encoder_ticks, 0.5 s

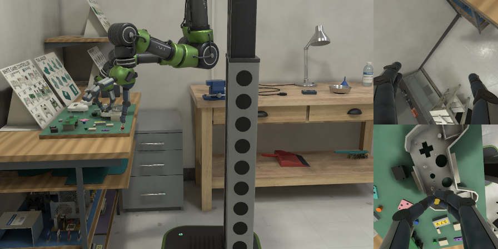R joints -22 -3 92 -22 -55 -145, 486 -91 67, 0 0 -100, -99 10 0, 3, tips 0 -10 146, 12 6 146, -12 13 148. L joints 43 -13 123 -1 -114 -1, 346 470 195, 43 40 -81, -60 -54 -59, 126, tips 0 75 145, 12 -74 147, -12 -74 147. Torso joints 816. Base. Camera 48 1718 474, 4 -97 -26, -100 -3 -1
1796,2017,3098,1802,1421,399,3,0,-10,146,12,6,146,-12,13,148,2538,1904,3449,2041,748,2036,126,0,75,145,12,-74,147,-12,-74,147,816,0,0,2048

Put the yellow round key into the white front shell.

1796,2022,3080,1799,1433,405,0,0,-7,144,12,6,146,-12,6,145,2538,1904,3449,2041,748,2036,126,0,75,145,12,-74,147,-12,-74,147,816,0,0,2048
